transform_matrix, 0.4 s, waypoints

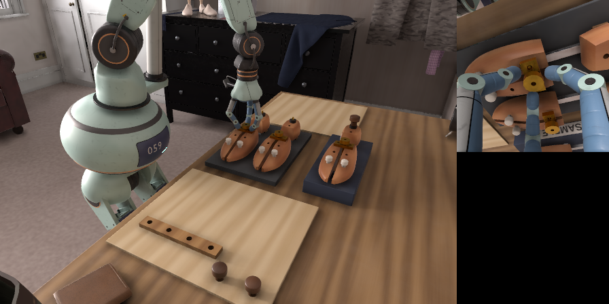R 281 189 90, 0 0 -100, 74 67 0, 36, tips 0 -25 146, 22 13 146, -23 13 147. Base. Camera 701 -684 538, -42 76 -49, 88 48 0
matrix: -0.668 0.744 0.001 0.281 0.744 0.668 0.000 0.189 0.000 0.001 -1.000 0.090; gripper: 0.036; thumb: 0.000 -0.025 0.146; index: 0.022 0.013 0.146; middle: -0.023 0.013 0.147
base: 0.000 0.000 0.000

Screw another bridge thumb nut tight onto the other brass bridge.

matrix: -0.999 -0.047 0.000 0.282 -0.047 0.999 0.001 0.189 0.000 0.001 -1.000 0.090; thumb: 0.000 -0.026 0.146; index: 0.023 0.013 0.146
